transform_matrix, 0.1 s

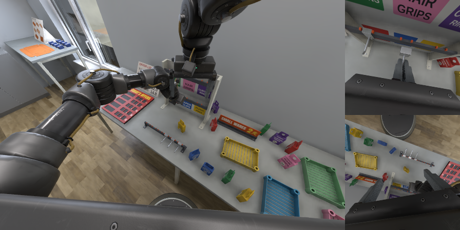R 456 -37 433, 0 0 -100, 0 100 0, 110. L 687 -9 179, 48 -29 -83, -52 -85 0, 4. Base. Camera 128 4 691, 65 4 -76, 6 -100 0
right matrix: -1.000 0.000 -0.001 0.456 0.000 1.000 0.000 -0.037 0.001 0.000 -1.000 0.433; gripper: 0.110
left matrix: 0.709 -0.520 0.476 0.687 -0.431 -0.854 -0.291 -0.009 0.558 0.001 -0.830 0.179; gripper: 0.004
base: 0.000 0.000 0.000

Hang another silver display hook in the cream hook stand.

right matrix: -1.000 0.000 0.000 0.456 0.000 1.000 0.000 -0.036 0.000 0.000 -1.000 0.433
left matrix: 0.704 -0.520 0.483 0.701 -0.432 -0.854 -0.291 -0.017 0.564 -0.004 -0.826 0.181; gripper: 0.000
